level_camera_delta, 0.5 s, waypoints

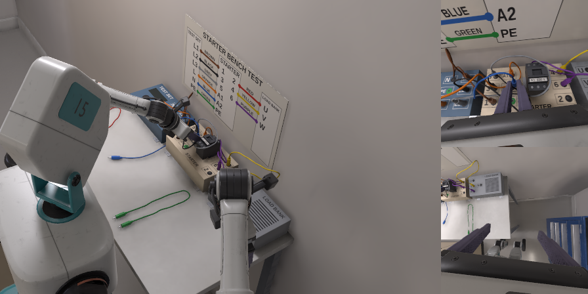R 115 904 669, 10 96 26, 39 20 -90, 128. L 26 1197 1321, 51 75 42, 63 0 -77, 13. Base. Camera 1309, 7 68 73, 100 -10 0

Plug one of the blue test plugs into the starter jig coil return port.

R500500500 L483501527500500500487 B500500500
